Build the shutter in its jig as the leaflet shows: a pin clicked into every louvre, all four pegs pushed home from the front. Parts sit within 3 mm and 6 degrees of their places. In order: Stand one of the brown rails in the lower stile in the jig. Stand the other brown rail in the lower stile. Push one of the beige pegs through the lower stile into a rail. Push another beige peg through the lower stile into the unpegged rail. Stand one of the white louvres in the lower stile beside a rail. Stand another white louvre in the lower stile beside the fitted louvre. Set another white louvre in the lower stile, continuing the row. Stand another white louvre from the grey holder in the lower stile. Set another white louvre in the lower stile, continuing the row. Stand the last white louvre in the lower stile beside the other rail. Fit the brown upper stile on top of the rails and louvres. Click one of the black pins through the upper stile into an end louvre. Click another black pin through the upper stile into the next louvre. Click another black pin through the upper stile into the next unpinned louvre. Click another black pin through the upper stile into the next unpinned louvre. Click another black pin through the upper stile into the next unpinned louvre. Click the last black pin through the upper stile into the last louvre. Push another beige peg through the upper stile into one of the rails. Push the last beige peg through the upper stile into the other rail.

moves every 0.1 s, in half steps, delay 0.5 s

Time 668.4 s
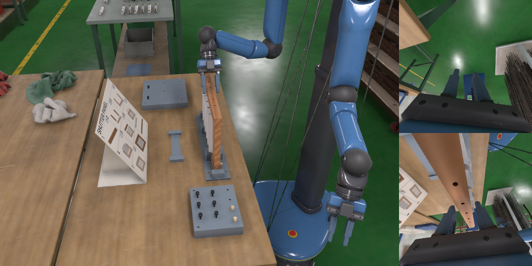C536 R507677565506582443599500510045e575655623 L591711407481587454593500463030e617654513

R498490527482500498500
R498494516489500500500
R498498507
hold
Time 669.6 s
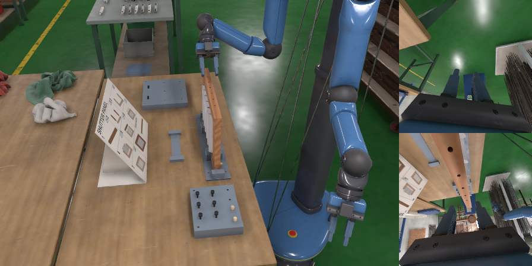C536 R506662574507568427600500510045e574655623 L591711407481587454593500463030e617654513

B485498442
B484497435
B483497430
B482498427
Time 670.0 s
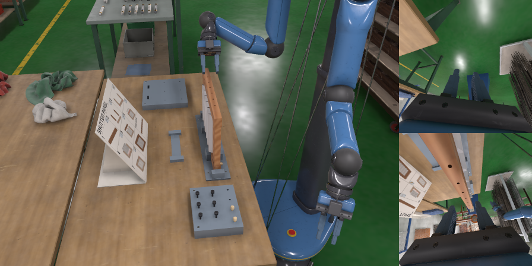C536 R507663582502568427600500503045e578655625 L582711410478587455590500457030e615654514

B481498424
B481497424
R503498499 B481497425
B482497429
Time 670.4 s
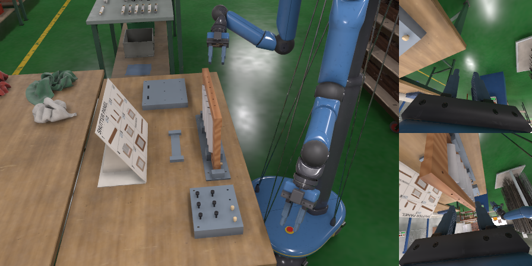C536 R514662606489568428599500485045e591655634 L556711423470587460581500441030e608654518

B484497434
B486498442
B488498451
B490498460
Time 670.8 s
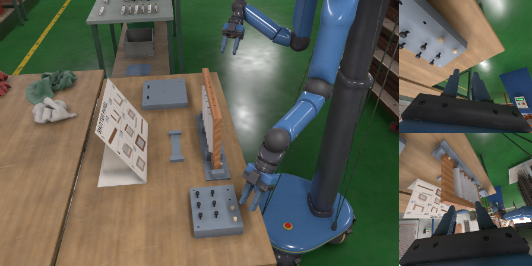C536 R530663632472568432593500463045e611655643 L528711444462587468565500424030e600654525

B493499471
B496500482
hold
hold
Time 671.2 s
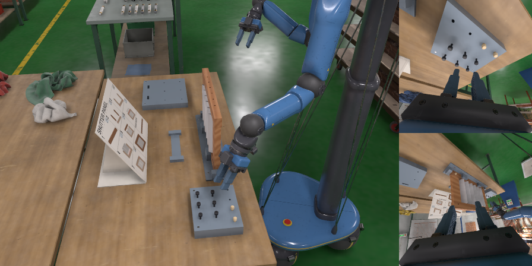C536 R547662651460568439584500445045e629655646 L509711467456587476549500413030e595654533

L498502500 B500500500
L498508500
L500518500
L500532498
